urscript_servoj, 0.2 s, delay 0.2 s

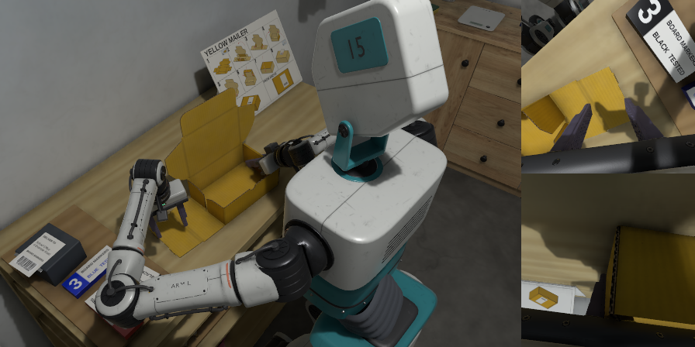R joints 63 45 -91 125 12 -80 89, 520 -158 24, 77 -1 -64, 1 100 0, 9. L joints 67 49 -65 104 79 -91 32, 477 206 54, 9 -15 -98, 33 94 -11, 66. Torso joints 289. Base. Camera -229 599 1025, 49 -52 -70, -73 -69 0
servoj([1.0970, 0.7907, -1.5868, 2.1743, 0.2079, -1.3911, 1.5486]) # right
rq_move(237) # right
servoj([1.1716, 0.8515, -1.1294, 1.8237, 1.3736, -1.5897, 0.5619]) # left
rq_move(124) # left
set_torso([0.289])
set_base([0.000, 0.000, 0.0000])

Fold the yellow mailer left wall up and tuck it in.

servoj([1.0801, 0.7863, -1.6007, 2.1664, 0.1521, -1.3909, 1.5702]) # right
rq_move(255) # right
servoj([1.2005, 0.7801, -1.1546, 1.7310, 1.3430, -1.6788, 0.7569]) # left
